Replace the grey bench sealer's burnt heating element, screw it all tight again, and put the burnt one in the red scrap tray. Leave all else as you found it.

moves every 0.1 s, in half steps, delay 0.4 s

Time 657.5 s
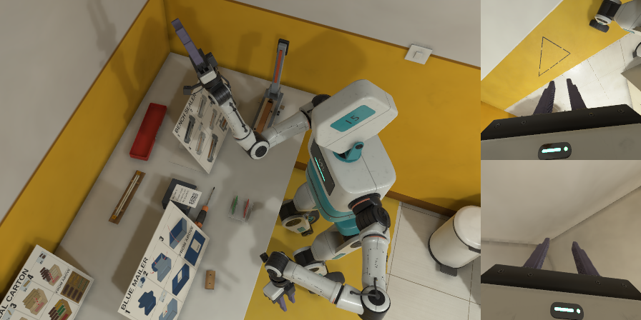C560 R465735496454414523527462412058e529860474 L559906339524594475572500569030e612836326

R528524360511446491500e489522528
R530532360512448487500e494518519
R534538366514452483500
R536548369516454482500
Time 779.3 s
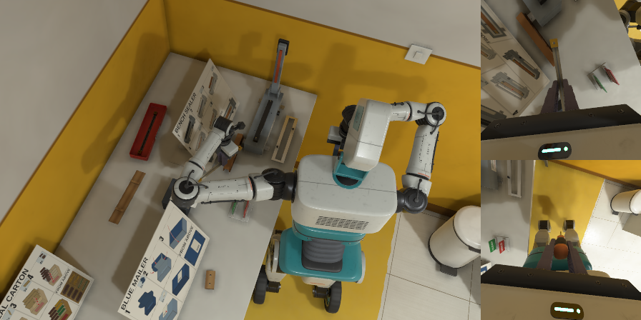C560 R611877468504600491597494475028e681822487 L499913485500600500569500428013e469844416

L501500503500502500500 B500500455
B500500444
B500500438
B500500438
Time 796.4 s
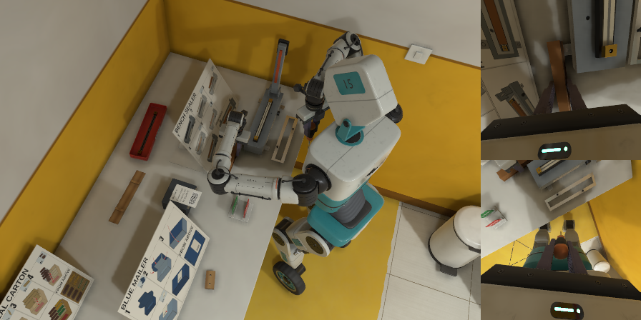C560 R586877501510600497581494558028e617822567 L511947517500600500595500469031e498873443

hold
hold
hold
hold
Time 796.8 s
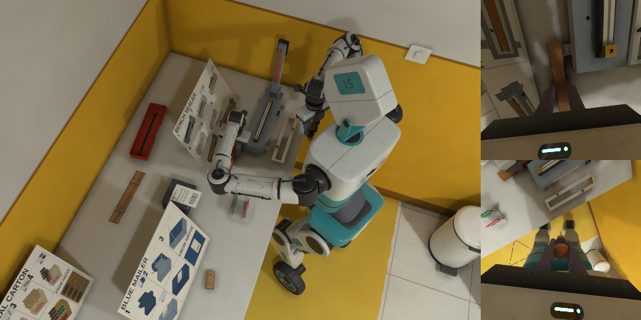C560 R586877501510600497581494558028e617822567 L511947517500600500595500469026e498873443

L500472500
L500444500
L502420501
L503406503
L512404514
L526416529
L545444548
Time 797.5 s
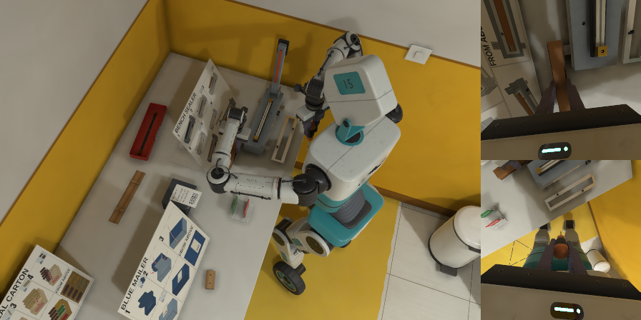C560 R586877501510599497581494558028e617822567 L511939517500600500595500469026e497871443

L561474566
L567494574
L569502574
L569504573
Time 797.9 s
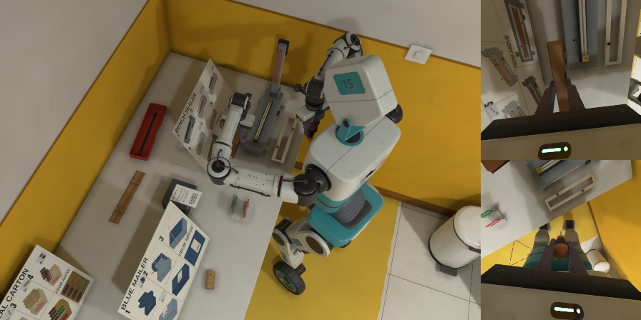C560 R586877501510599497581494558028e617822567 L515919522500600501595500469026e497862447

L569506574502502501500
L569508574
L562512568
L539528542
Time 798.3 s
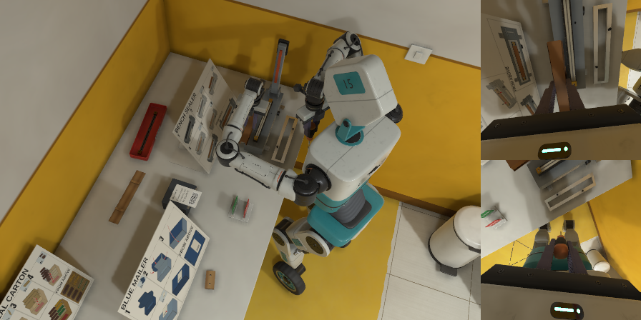C560 R586877501510599498581494558028e617822567 L530918537500600499595500469026e504860465

L514540515
L499528502
L498510499
hold
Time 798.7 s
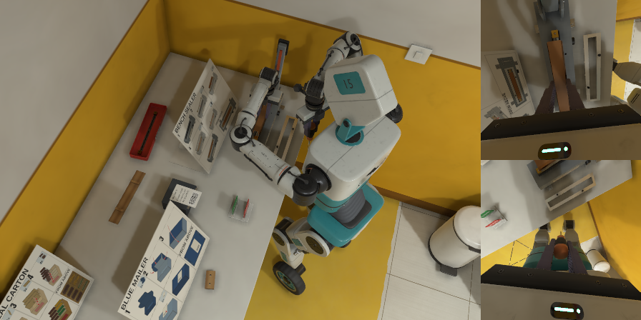C560 R586877501510599498581494558028e616822567 L543920551500600499595500468026e517860481

hold
L497502501
L499504502497498501500
L500510500
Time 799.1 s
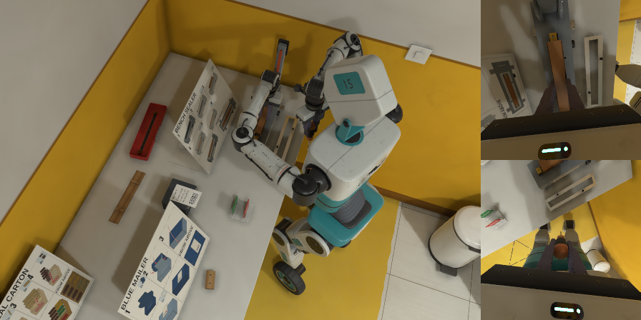C560 R586877501510600497581494558028e617822567 L545925553500600500595500468026e518863483

L500516500
L500520500
L500518500
hold
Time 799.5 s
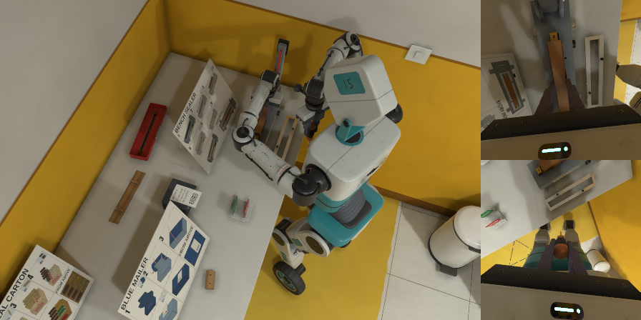C560 R586877501510599497581494558028e617822567 L544926553499600499595500469026e519863483

L500502500
hold
hold
L500512500
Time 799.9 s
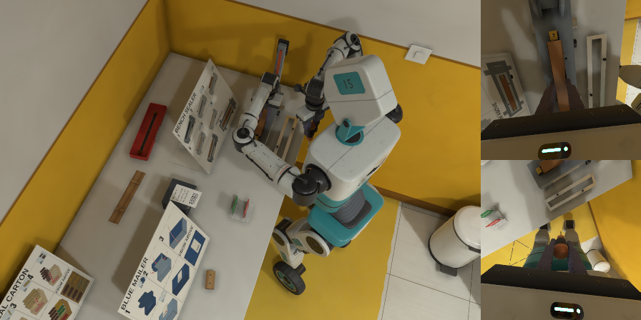C560 R586877501510599497581494558028e617822567 L544930553499600499595500469027e519865483

L500522500
L500516500
hold
L500500500
hold
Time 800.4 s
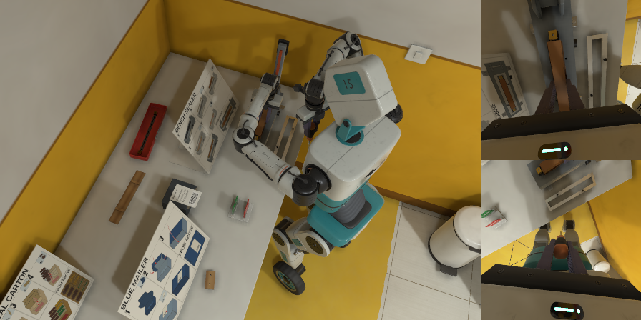C560 R586877501510600497581494558028e617822567 L544932553499600499595500469026e519865483

L500500500500500500518
hold
hold
hold
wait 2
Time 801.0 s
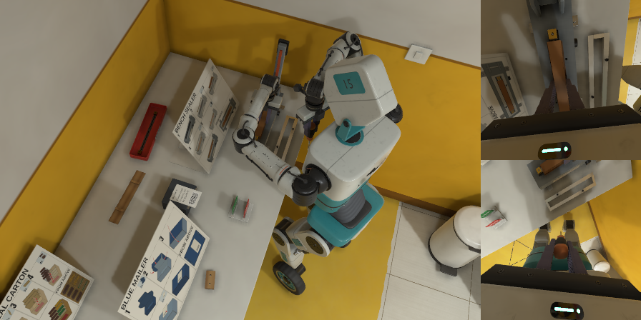C560 R586877501510600497581494558028e617822567 L544933553499600499595500469026e519866483

L500476500
L500446500
L500418500
L505408497498500499529
L521418488
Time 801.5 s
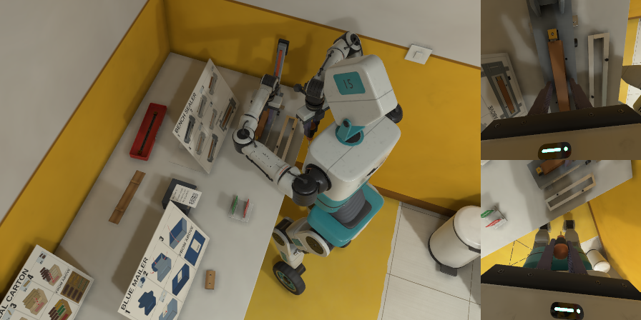C560 R586877501510599497581494558028e617822567 L544933553499600499595500469044e519866483

L540444479500500500500
L555498471
L563548468501500498500
L565574466
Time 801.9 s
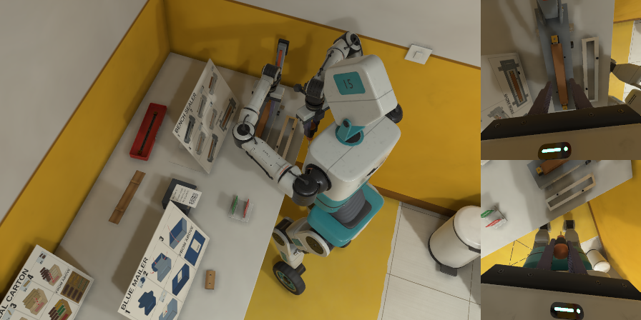C560 R586877501510599497581494558028e617822567 L545915553499600499595500469044e519858484

L563576466
L565576466500500500500
L560570469
L538544481501500498500
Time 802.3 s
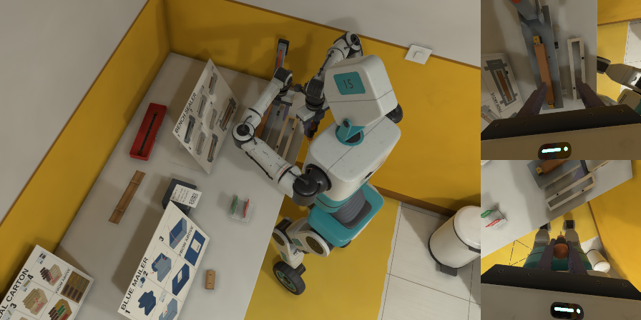C560 R586877501510600497581494558028e617822567 L556915547499600500595500469073e519858483

hold
hold
hold
L499530496
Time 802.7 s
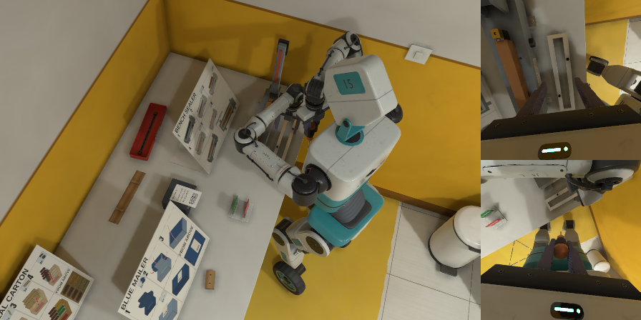C560 R586877501510600497581494558028e617822567 L570932540499600500595501469073e521868484

L497558491
L498562493
L501548498
L500534500
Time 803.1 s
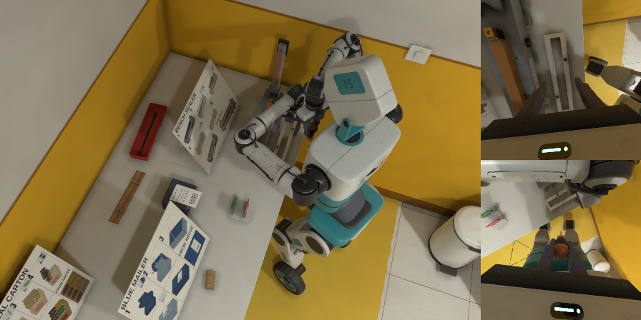C560 R586877501510600497581494558028e617822567 L571933539500600500595500469073e521869484

L500522500
L500512500
hold
hold
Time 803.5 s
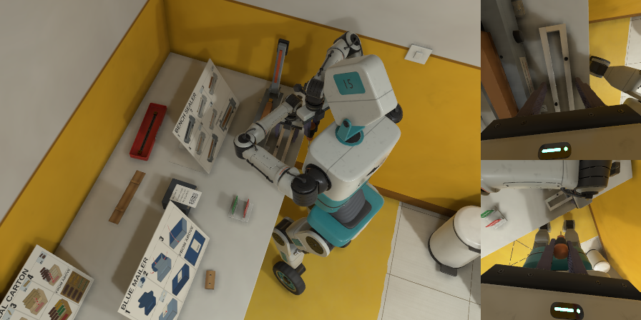C560 R586877501510600497581494558028e617822567 L571946538500600500595500469073e521875482

hold
L500498500500502500460
L500498500500502500460
L500500500500500500460
L500500500500498500460
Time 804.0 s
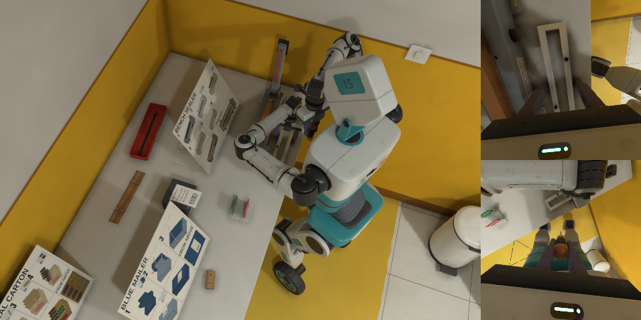C560 R586877501510600497581494558028e617822567 L571949538500600500595500469073e521876482

L500500500500500500490
L500500500500500500490
L500500500500500500490
hold
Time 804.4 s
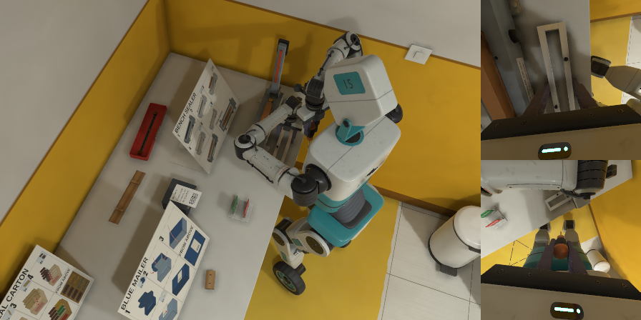C560 R586877501510600497581494558028e617822567 L571948538500600500595500468057e521876482

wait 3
L500472500
L500440500
L498414499
L495402503
L479402512
L459418525
